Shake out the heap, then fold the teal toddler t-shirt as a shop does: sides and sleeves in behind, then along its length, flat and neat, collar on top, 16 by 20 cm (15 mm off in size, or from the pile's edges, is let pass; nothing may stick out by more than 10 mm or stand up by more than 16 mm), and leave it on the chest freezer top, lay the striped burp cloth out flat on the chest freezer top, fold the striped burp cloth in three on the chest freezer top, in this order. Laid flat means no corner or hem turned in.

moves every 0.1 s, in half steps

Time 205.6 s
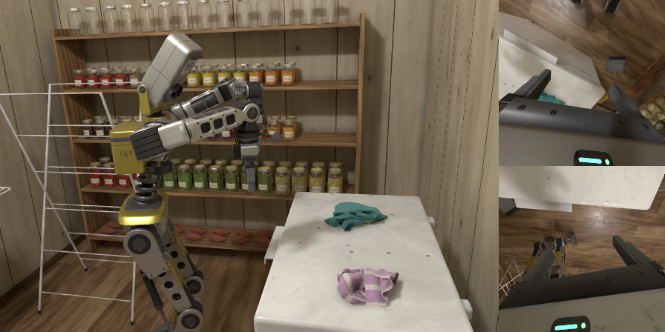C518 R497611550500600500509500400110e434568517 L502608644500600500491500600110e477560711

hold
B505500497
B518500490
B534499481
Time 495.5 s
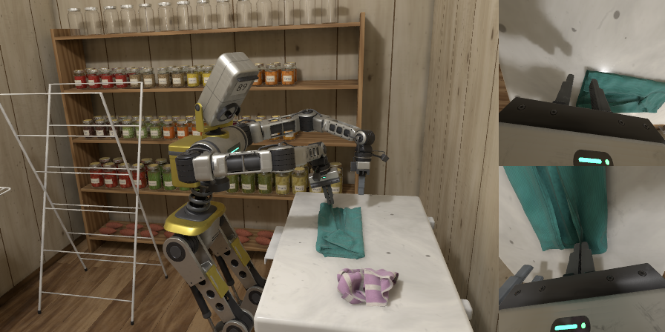C518 R574666637525597496404525516002e522600578 L603658642493598484481482403031e559596705

R520522501
R511514501503502500500
hold
hold
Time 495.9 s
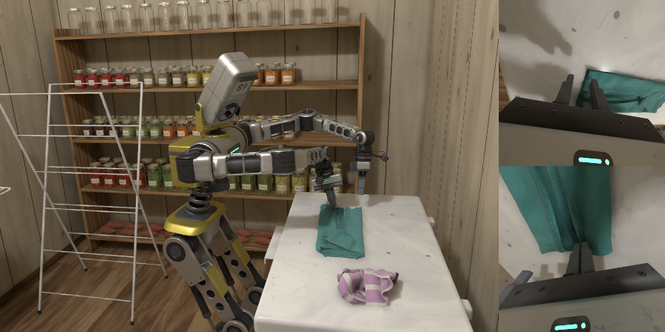C518 R576668637524597497405524517002e523603580 L603658642493598484481482403031e559596705

hold
R504506499
R506510497499502501510
R506508497499502501508
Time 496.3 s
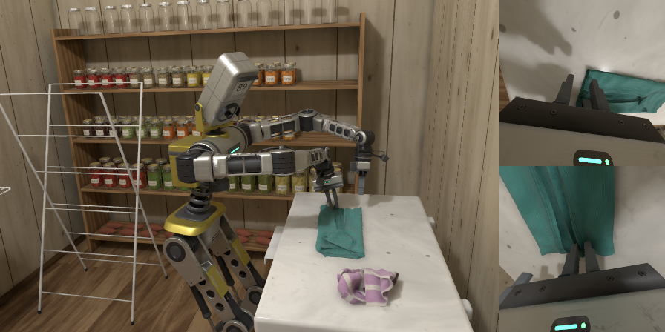C518 R576669637524597496405524518012e523604580 L603658642493598484481482403031e559596705

R504504499500500500506
R504502499
R507498499
R507486499500496500500
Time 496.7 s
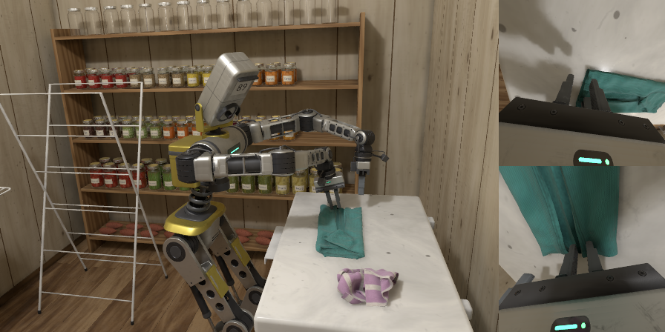C518 R578669636524597496405524518018e523604581 L603658642493598484481482403031e559596705

R506476500497490500504
R504470499497488500500
R504470502496488501500
R498480504494480503500 L499502499500500497500
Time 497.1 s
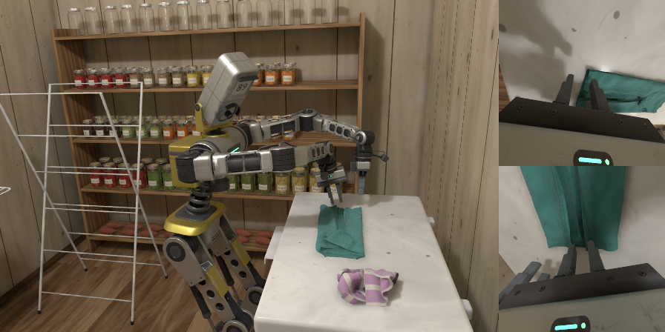C518 R579664636524597496403524510022e523601581 L603658642493598484481482403031e559596705

R493492507493472501500
R490498504490468501500 L497502497499500499500
R490500504490466501503
R490500507491466502500 L497502497499500499500
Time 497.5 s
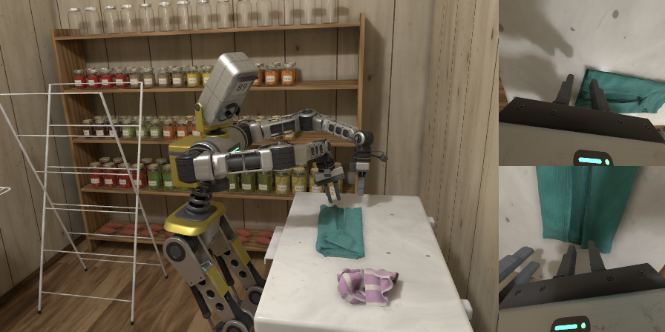C518 R576663638524597495404523483025e523600581 L602659641494598483481482403031e559596705

R490498507491468502500 L497502497
R488498505491468502500 L497504497499500499500
R488498505491466502500 L497504497499500499500
R491498505490466501500 L497502497499500499500
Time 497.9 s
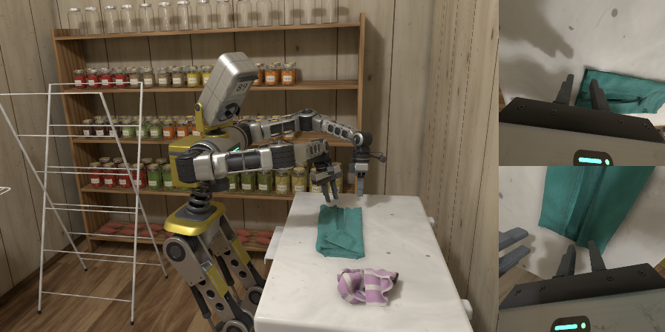C518 R574662639523597495411519459025e523599581 L602659641495598482481481404031e559596706

R491498505490468501500 L497502497500502497500
R490500507491468502500 L497502497499502496500
R490498507491468502503 L497502497
R490498507491466502500 L497502497
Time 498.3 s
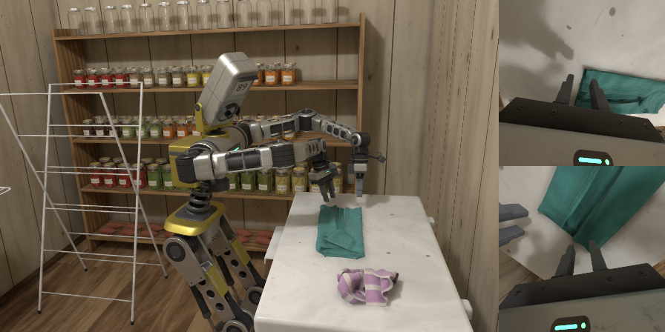C518 R572662640524597494423515437028e522598582 L601660640497598481480481404031e559596707

R490498504490466501500 L497502497499500499500
R490498504490468501500 L497502497
R491498505490468504500 L496502498499500499500
R491500505490468504500 L497502497499500499500
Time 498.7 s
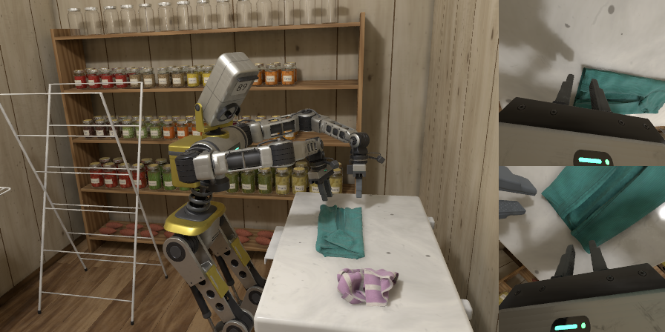C518 R570661641524597492441508420028e522597583 L600660639498598481479481404031e559596707

R491498505491468502500 L497502497499500499500
R488498505491468502500 L497502497499500499500
R488498505491468502500 L497504497499500499500
R490500507490466501500 L499504499499500499500
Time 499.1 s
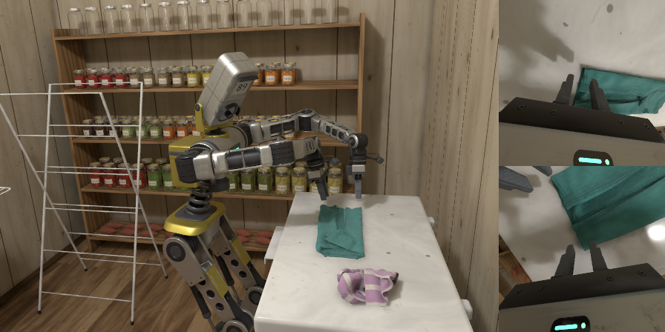C518 R568661642524597492462502408028e522597583 L600661639499598480479480404031e558596708

R491498505490466501503 L497502497499500499500
R491498505491468502500 L497502497499500496500
R491498505491470502500 L497502497
R493500504496480501500
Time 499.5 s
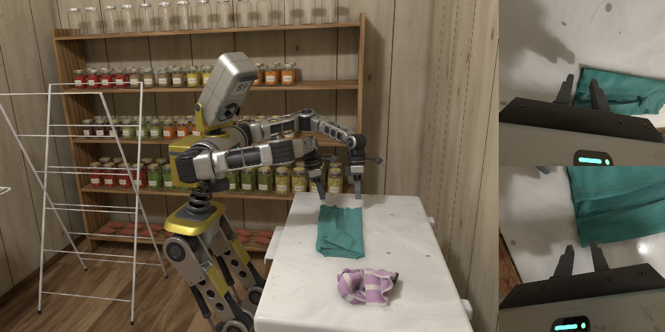C518 R566661643525596491484495401031e522596584 L599661638501598479479480404031e558596709

hold
R500500500500500500500
hold
hold
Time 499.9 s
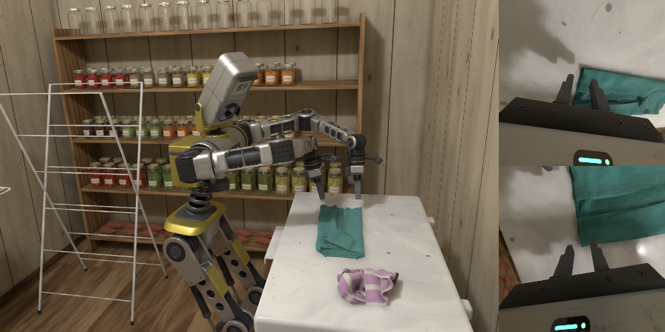C518 R566661643525596491485495401031e522596584 L599661638501598479479480404031e558596709

hold
R504512499499498501500 L496512496499500501500
R509526498499496501500 L495526491
R509532498500496503500 L493532490498500504500
R507530496500496503500 L495532491
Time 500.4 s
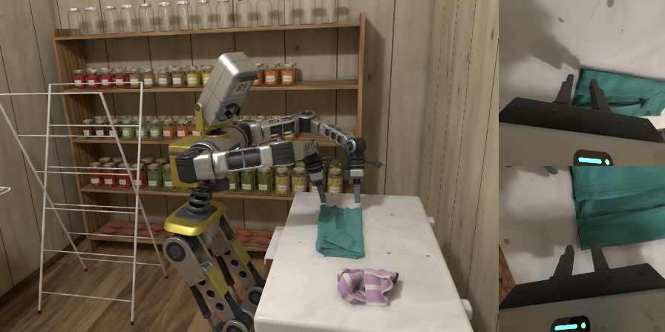C518 R567664643524597491487494401031e522598584 L599665637501598478479479405031e559598708

R509530498499496501500 L495530491499500501500
R509528498499496501500 L495528491499500501500
R506518497 L497518494
hold
